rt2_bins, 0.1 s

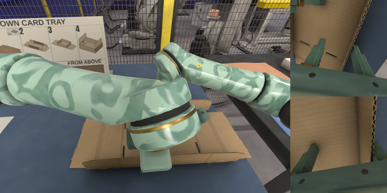R 571 -86 14, -2 -1 -100, 100 6 -2, 86. L 442 -24 69, 34 1 -94, -94 -4 -34, 51. Base. Head -3 40. Camera 259 -5 382, 77 -4 -64, -5 -100 0

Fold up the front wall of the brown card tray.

0 128 128 128 128 128 128 58 134 129 127 128 128 128 138 128 128 128 128 128
